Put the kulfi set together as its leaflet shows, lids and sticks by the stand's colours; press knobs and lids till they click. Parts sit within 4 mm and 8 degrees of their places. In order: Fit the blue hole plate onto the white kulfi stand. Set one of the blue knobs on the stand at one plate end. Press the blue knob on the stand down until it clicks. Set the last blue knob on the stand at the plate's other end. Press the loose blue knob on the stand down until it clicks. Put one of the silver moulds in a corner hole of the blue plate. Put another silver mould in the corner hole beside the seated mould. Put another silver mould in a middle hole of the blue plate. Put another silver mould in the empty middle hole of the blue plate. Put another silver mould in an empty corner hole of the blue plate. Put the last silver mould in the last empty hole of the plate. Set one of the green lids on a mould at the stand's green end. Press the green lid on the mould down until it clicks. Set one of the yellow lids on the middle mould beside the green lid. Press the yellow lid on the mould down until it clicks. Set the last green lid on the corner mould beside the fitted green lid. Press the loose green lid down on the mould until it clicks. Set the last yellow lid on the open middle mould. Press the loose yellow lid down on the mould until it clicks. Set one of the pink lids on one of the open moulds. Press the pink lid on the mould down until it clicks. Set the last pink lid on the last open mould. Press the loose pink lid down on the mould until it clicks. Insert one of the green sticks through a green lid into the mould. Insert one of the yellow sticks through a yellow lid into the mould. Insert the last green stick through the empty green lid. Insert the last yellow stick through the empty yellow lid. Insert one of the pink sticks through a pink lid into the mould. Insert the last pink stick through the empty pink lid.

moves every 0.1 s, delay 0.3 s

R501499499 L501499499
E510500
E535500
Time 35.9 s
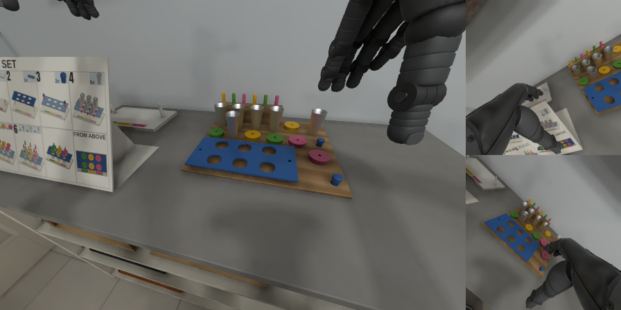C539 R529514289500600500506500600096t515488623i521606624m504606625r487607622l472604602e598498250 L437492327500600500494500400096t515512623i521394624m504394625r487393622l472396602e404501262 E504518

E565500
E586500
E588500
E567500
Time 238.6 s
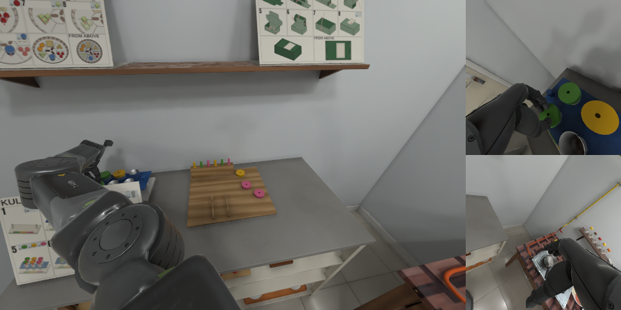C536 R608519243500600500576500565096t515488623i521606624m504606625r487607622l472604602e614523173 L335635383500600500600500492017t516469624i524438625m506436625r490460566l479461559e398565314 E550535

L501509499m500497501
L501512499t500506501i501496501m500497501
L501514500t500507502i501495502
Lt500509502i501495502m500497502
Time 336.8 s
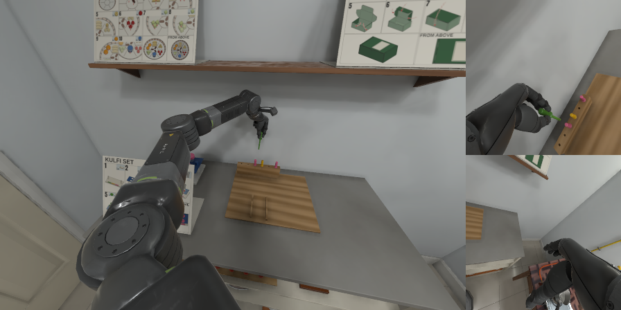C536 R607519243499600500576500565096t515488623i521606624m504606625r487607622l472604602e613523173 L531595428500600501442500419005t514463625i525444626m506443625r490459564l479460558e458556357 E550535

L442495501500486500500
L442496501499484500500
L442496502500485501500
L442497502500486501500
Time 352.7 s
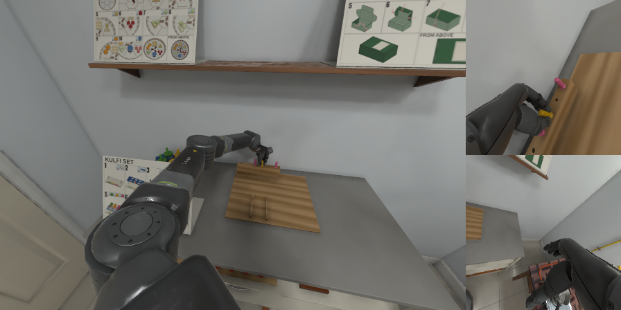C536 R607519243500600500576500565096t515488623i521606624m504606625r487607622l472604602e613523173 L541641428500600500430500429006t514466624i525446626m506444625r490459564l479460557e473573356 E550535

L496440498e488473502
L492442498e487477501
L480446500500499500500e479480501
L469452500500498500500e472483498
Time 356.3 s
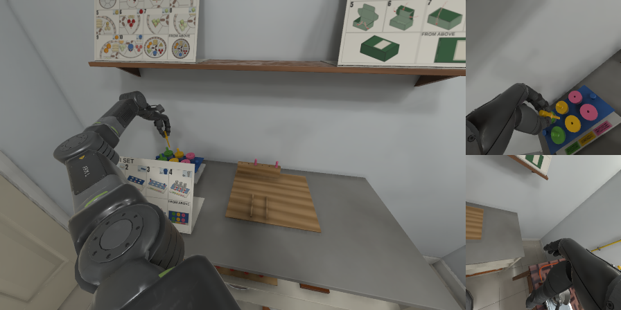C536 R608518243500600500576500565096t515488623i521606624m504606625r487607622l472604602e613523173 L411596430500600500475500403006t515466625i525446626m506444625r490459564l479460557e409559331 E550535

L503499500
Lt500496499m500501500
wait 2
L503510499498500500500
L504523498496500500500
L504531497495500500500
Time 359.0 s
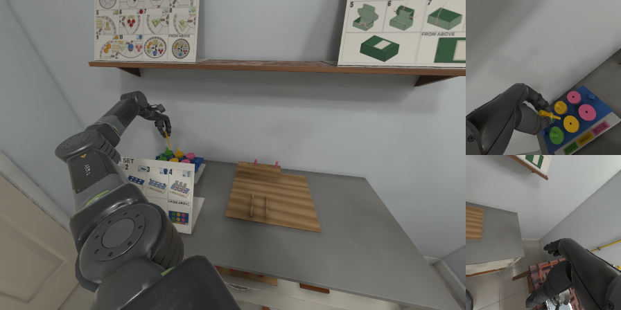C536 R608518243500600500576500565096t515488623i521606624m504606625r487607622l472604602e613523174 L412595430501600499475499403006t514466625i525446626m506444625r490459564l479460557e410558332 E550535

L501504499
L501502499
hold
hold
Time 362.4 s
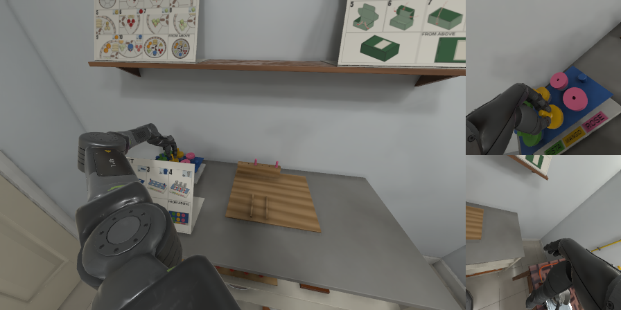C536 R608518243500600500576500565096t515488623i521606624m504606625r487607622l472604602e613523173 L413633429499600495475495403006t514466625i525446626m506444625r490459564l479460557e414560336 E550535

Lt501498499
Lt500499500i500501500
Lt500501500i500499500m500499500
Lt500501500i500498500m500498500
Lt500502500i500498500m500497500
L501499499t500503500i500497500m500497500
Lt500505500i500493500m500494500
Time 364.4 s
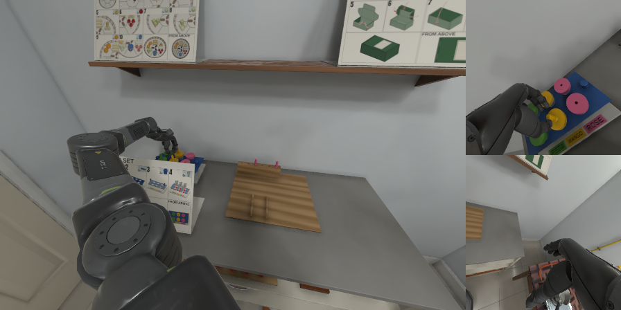C536 R608518243500600500576500565096t515488623i521606624m504606625r487607622l472604602e614523173 L415621430499600495476495403024t515473625i524434626m506434625r490459566l479460559e411559333 E550535

L559486500501492500500
L560490500500491500500
L561493499500491500500
L561495499501490500500
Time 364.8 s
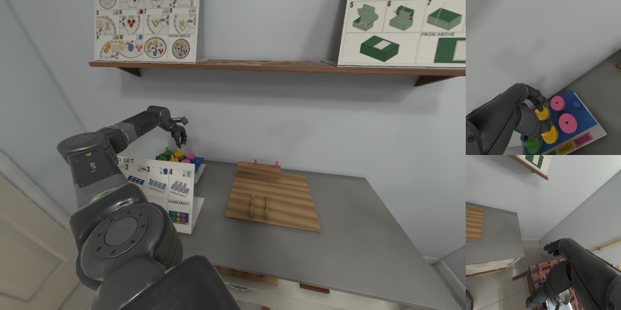C536 R608518243500600500576500565096t515488623i521606624m504606625r487607622l472604602e613523174 L432610430499600496485496401024t515473625i524434626m506434625r490459566l479460559e409559332 E550535

L561496499501489500500
L560497499501489500500
L560498499501490500500
L560500499500490500500
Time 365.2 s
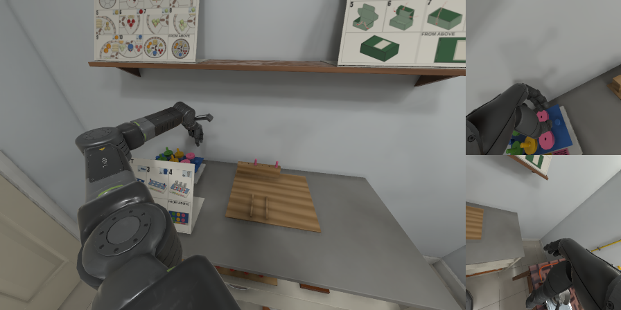C536 R608518243500600500576500565096t515488623i521606624m504606625r487607622l472604602e613523174 L456608430500600497499497400024t515473625i524434626m506434625r490459566l479460559e415558337 E550535

L560501499500489500500
L559502499501489500500e546498520
L559503498501489500500
L559504498501490500500
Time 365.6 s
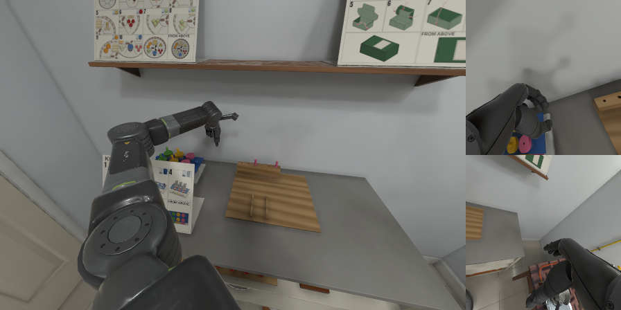C536 R607518243500600500576500565096t515488623i521606624m504606625r487607622l472604602e613522174 L481607430500600498514498401024t515473625i524434626m506434625r490459566l479460559e428558346 E550535

L559508498501491500500
L558513498501491500500
L555517498501491500500
L549521498501492500500
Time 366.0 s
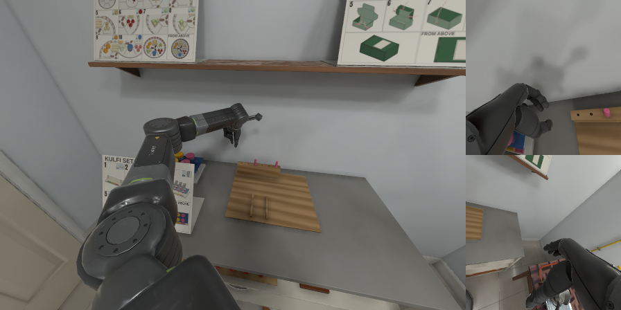C536 R607518243500600500576500565096t515488623i521606624m504606625r487607622l472604602e613522173 L504610430500600499528499404024t515473625i524434626m506434625r490459566l479460559e448558354 E550535

L541521499501492500500
L528520498
L516517498501498500500
L505513499
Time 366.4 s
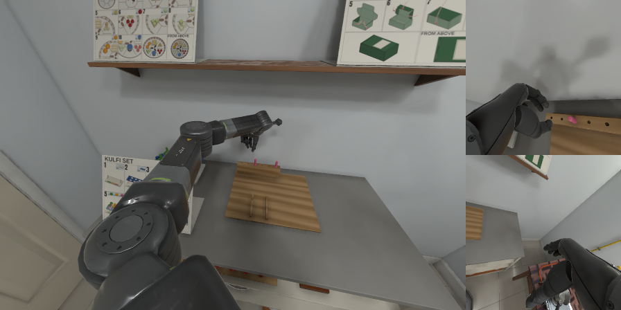C536 R607519243500600500576500565096t515488623i521606624m504606625r487607622l472604602e613522174 L525618430500600499540499408024t515473625i524434626m506434625r490459566l479460559e471561357 E550535

L501509500e507501499
L499506499
L500503499
L500502499
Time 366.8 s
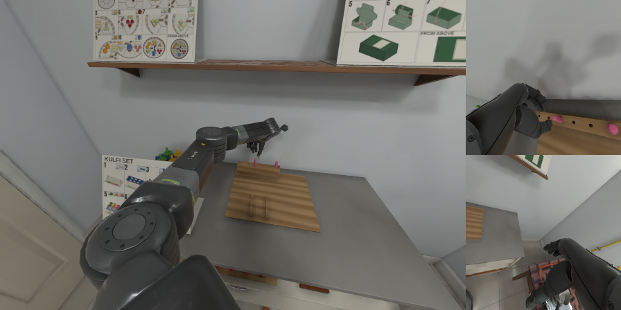C536 R607519243500600500576500565096t515488623i521606624m504606625r487607622l472604602e613522173 L532625430500600500543500410024t515473625i524434626m506434625r490459566l479460559e483565356 E550535

hold
hold
hold
hold
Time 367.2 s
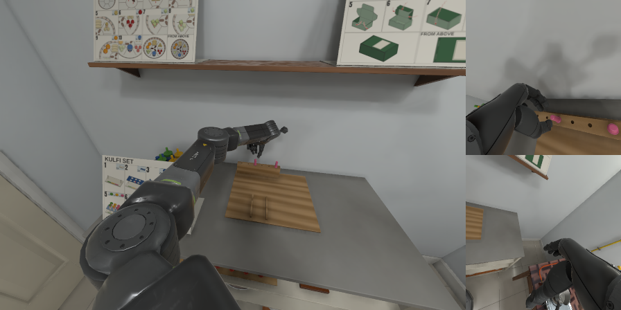C536 R607519243500600500576500565096t515488623i521606624m504606625r487607622l472604602e613523173 L532627431500600500543500410024t515473625i524434626m506434625r490459566l479460559e483566355 E550535

L499499498
L498499498
L497499498
hold
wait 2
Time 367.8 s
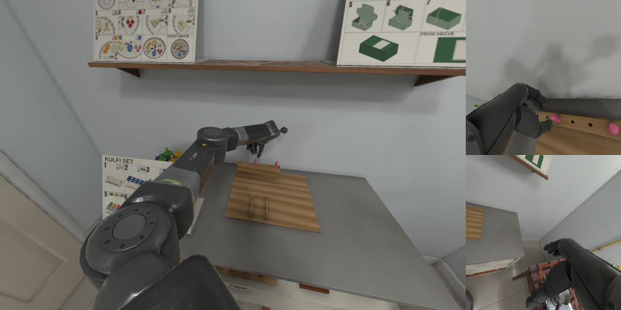C536 R607519243499600500576500565096t515488623i521606624m504606625r487607622l472604602e613523173 L531627430500600500543500410024t515473625i524434626m506434625r490459566l479460559e482566356 E550535

L500508499
L500517499
L500524498
L500524499
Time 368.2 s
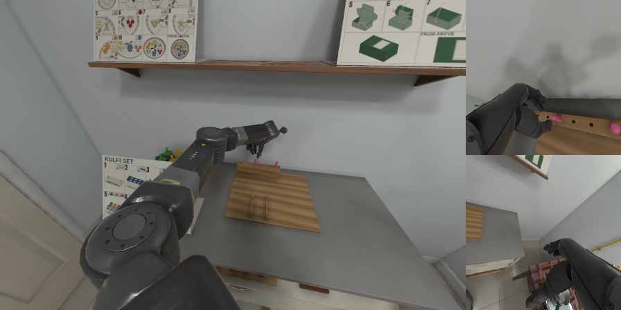C536 R607519243500600500576500565096t515488623i521606624m504606625r487607622l472604602e613523173 L531628430500600500543500410024t515473625i524434626m506434625r490459566l479460559e482566356 E550535

L499521499
L500516499
L500508499
hold
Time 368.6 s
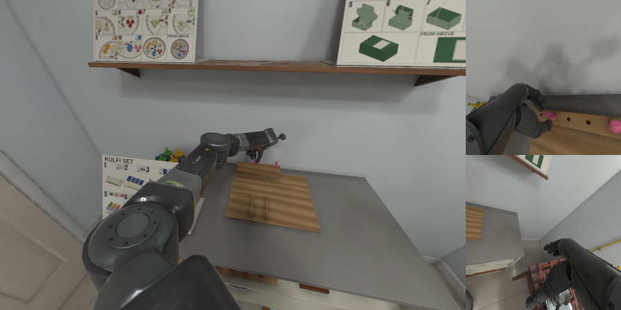C536 R607519243499600500576500565096t515488623i521606624m504606625r487607622l472604602e613523173 L531637430500600500543500410024t515473625i524434626m506434625r490459566l479460559e484570355 E550535

L499498499
Lt500496500i500505500m500503500
Lt500494500i500507500m500505500
Lt500494500i500507500m500505500
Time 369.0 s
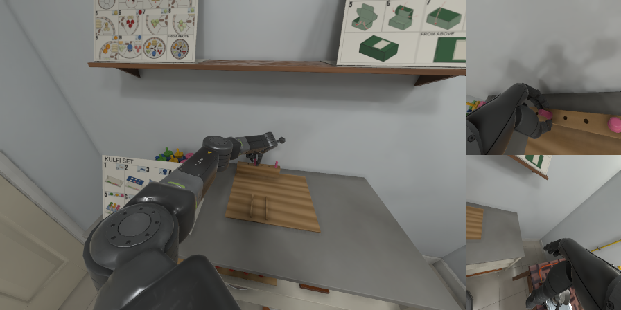C536 R607519243499600500576500565096t515488623i521606624m504606625r487607622l472604602e613523173 L531640430500600500543500410024t515473625i524434626m506434625r490459566l479460559e486573354 E550535

Lt500494500i500507500m500505500
Lt500495500i500507500m500505500
Lt500494500i500507500m500505500
Lt500499500i499503499m500505500
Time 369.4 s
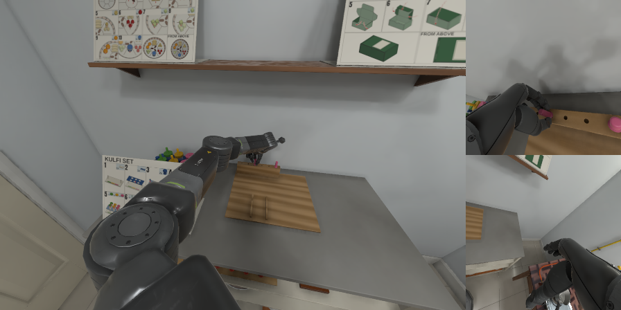C536 R607519243499600500576500565096t515488623i521606624m504606625r487607622l472604602e613523173 L531640430500600500543500410011t515466625i524442626m506439625r490459566l479460559e485573354 E550535

Li499502498
Lt501495498i499506498m500501499
Lr500500499l500500499
Li499504499r500500498
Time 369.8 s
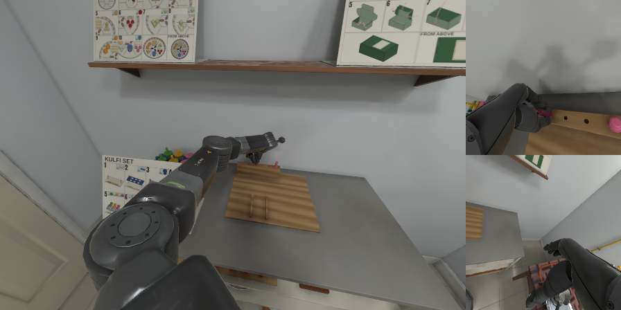C536 R607519243499600500576500565096t515488623i521606624m504606625r487607622l472604602e613523173 L531640430500600500543500410006t514466626i524446627m506444626r490459566l479460559e485573354 E550535

hold
hold
L500486499
L500471499
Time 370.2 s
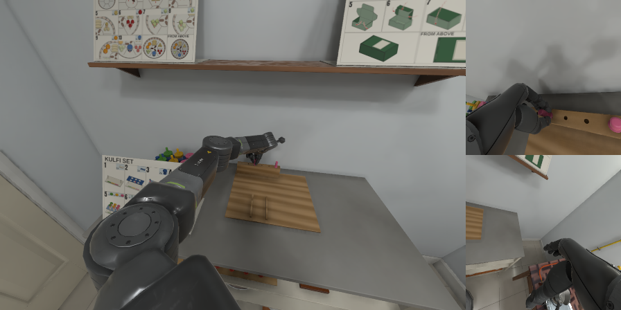C536 R607519243499600500576500565096t515488623i521606624m504606625r487607622l472604602e613523173 L531640430500600500543500410005t514465625i525446627m506443625r491459564l478460558e485573354 E550535

L499454499
L497446499
L488444500e483473506
L477452502e474476504
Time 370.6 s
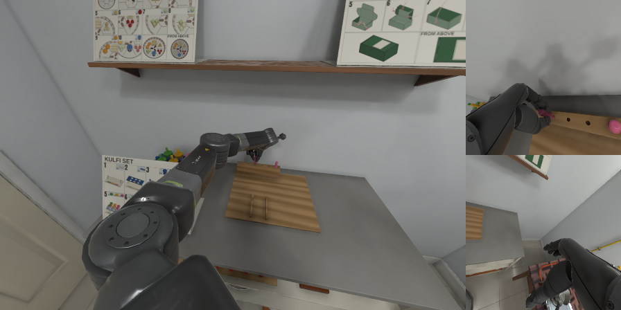C536 R607519243499600500576500565096t515488623i521606624m504606625r487607622l472604602e613523173 L531633430500600500543500410005t514465625i524446627m506443626r491459564l478461558e484570355 E550535

L460465505e464482505
L449478508
L442485508
L442485509
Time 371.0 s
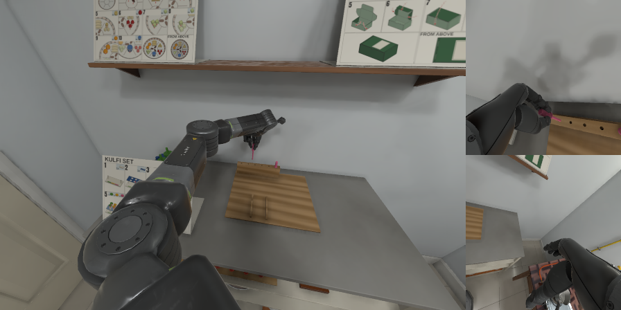C536 R607519243499600500576500565096t515488623i521606624m504606625r487607622l472604602e612523174 L525613431500600501543500410005t514465625i524446627m506443626r491459564l478461558e476561357 E550535

L443485508
L443485508
L443484508
L443484508
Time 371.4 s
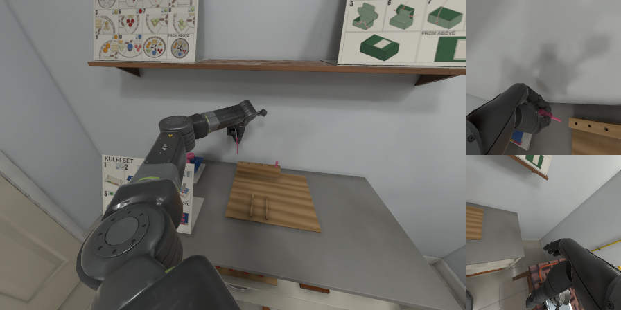C536 R607518243500600500576500565096t515488623i521606624m504606625r487607622l472604602e613522174 L503606435500600500543500410005t514465625i524446627m506443626r491459564l478461558e458557356 E550535

L443484508
L443485507
L443485507
L443485508
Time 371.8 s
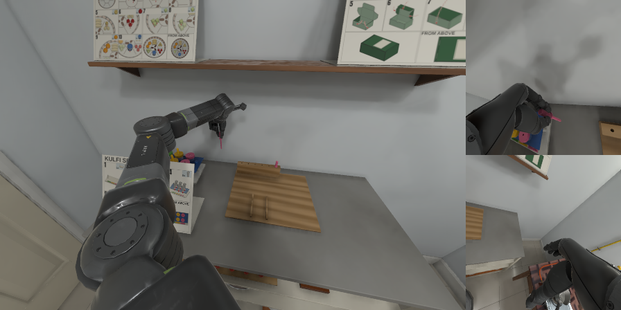C536 R607518243499600500576500565096t515488623i521606624m504606625r487607622l472604602e613522174 L476600439500600500543500410005t514465625i524446627m506443626r491459564l478461558e440556352 E550535

L444485508
L445486508
L448487507
L454490506500499501500
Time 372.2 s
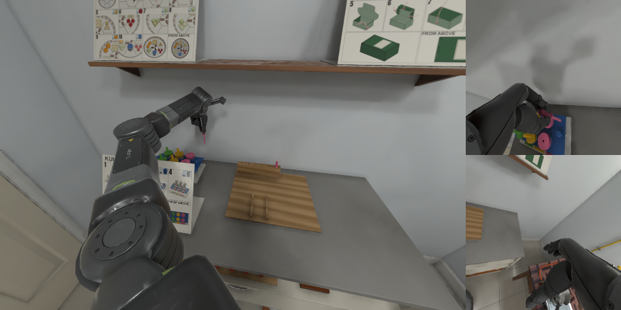C536 R607518243500600500576500565096t515488623i521606624m504606625r487607622l472604602e613522174 L456595442500600500543500410005t514465625i524446627m506443626r491459564l478461558e432556349 E550535

L465498504
L478505503
L490508501
L497507500501500500500
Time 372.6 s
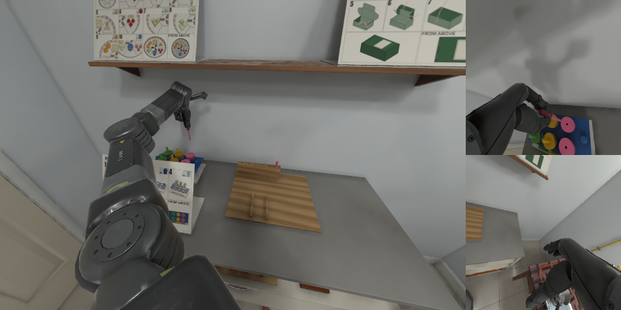C536 R608518243500600500576500565096t515488623i521606624m504606625r487607622l472604602e613522174 L436591445500600500543499410005t514465625i524446627m506443626r491459564l478461558e428555346 E550535

L501506499
L501504499
hold
L500500499
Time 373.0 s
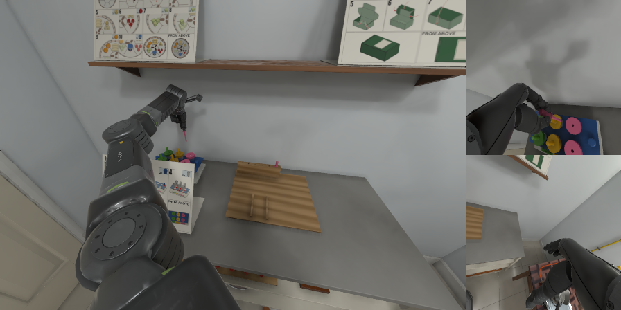C536 R608518243500600500576500565096t515488623i521606624m504606625r487607622l472604602e613522173 L432594445500600500543500410005t514465625i524446627m506443626r491459564l478461558e427556346 E550535

hold
hold
hold
hold
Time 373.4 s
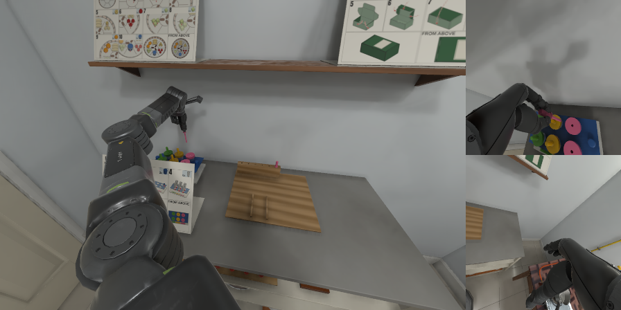C536 R608518243500600500576500565096t515488623i521606624m504606625r487607622l472604602e613522173 L432595445500600500543500410005t514465625i524446627m506443626r491459564l478461558e427556346 E550535

L502499498
L503499498
hold
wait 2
L503510497501500500500
